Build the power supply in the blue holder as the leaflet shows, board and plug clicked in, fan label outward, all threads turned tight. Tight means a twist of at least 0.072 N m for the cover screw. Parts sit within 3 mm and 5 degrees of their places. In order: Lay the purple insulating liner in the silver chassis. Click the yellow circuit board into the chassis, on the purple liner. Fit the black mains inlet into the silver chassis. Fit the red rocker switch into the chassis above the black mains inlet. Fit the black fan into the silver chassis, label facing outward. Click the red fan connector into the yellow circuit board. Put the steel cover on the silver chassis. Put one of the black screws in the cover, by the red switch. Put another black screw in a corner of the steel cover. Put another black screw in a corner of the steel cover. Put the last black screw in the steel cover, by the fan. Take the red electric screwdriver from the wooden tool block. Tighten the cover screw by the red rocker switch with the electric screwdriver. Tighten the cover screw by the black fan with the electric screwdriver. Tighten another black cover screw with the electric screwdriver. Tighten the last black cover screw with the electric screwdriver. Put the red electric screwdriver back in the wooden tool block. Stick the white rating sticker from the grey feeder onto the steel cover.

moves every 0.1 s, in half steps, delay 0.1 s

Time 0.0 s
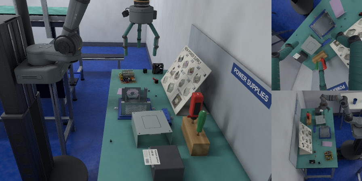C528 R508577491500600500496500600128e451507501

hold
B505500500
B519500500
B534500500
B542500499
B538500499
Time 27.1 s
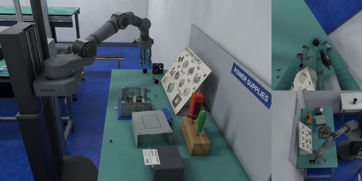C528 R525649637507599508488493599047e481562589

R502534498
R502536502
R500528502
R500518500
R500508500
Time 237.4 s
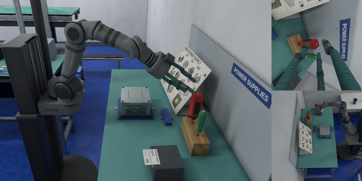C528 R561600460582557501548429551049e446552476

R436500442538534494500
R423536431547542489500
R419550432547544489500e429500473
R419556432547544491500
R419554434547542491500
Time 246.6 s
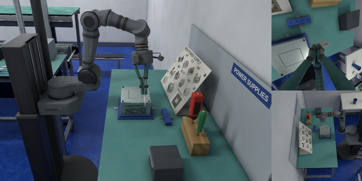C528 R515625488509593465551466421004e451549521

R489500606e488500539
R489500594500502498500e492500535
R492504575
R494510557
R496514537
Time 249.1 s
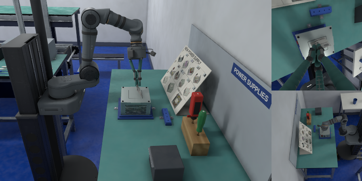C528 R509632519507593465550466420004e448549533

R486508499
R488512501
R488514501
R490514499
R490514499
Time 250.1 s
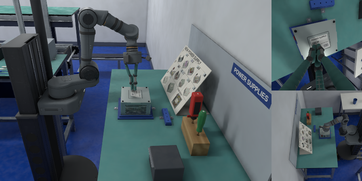C528 R503639519507593465550466420004e445549533

R500508500500500500510
R500504500500500500508
hold
hold
hold
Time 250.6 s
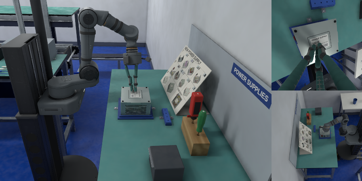C528 R503640519507593465550466420013e445549534

hold
R500490498
R498480498
R492476497
R485482495
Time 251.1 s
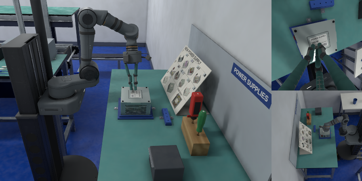C528 R503637519507593465550466420014e444549533

R479494492
R477506490
R483516494
R494520497
R499522494
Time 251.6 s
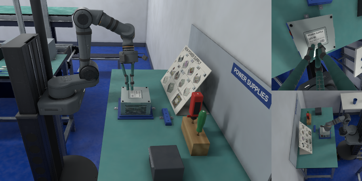C528 R498638517507593465550466420014e439549532

R503520490
R502512476
R504510457
R504510443498502502500
R506510441
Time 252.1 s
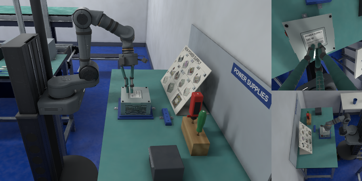C528 R499639513508594467551468420014e439548531

R511510449
R518510458
R524510479
R526510501
R520510522
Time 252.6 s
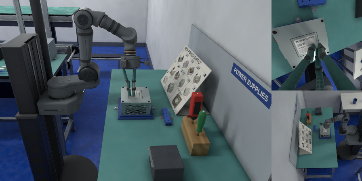C528 R501640506507594467550468420013e442549528

R514508535
R505504546
R501504550
R510504543
R519504530
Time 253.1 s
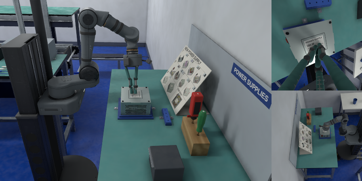C528 R504640514507593464550466421012e446549532

R525504509
R525504487
R519504466
R511504451
R505506445
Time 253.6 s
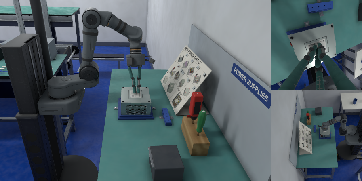C528 R508640514506594465550467420013e450549532

R505508445
R506502455
R503492466
R502484484
R502482498
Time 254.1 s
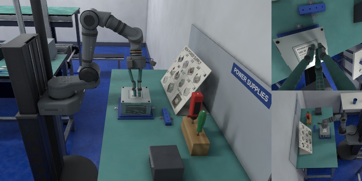C528 R509638504507594466550467420014e449549528

R500490502
hold
R500500500
hold
R500496500500500500540
R500486500500500500540
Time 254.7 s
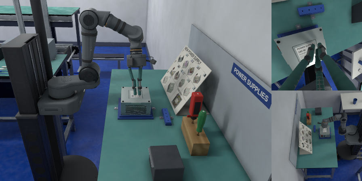C528 R508636504507593465550467420014e448549528

R500472498500500500540
R495454494500500500540
R490438485
R479430470
R469428455
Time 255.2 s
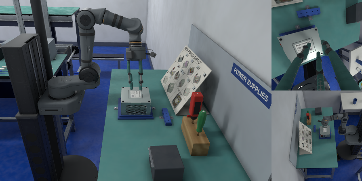C528 R507625502507594465550467420050e444549527

R467432451
R469442455e478502480
R476454462
R481464470
R486476481
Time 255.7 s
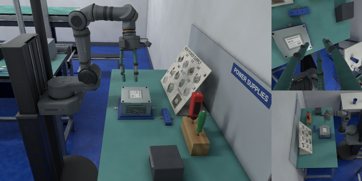C528 R499609490508594466550467420060e437549523

R491486487
hold
R500498498
hold
hold
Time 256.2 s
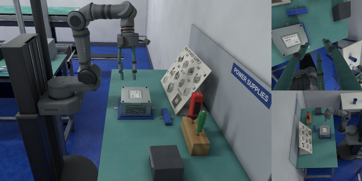C528 R498606488507594465550467420060e436549522

hold
hold
hold
hold
hold
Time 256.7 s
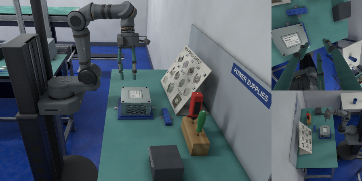C528 R498606488507594465550467420060e436549522

hold
hold
hold
hold
hold
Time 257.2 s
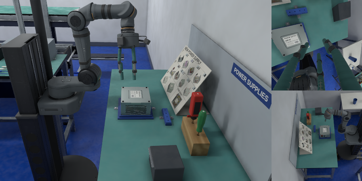C528 R498606488507594465550467420060e436549522

done
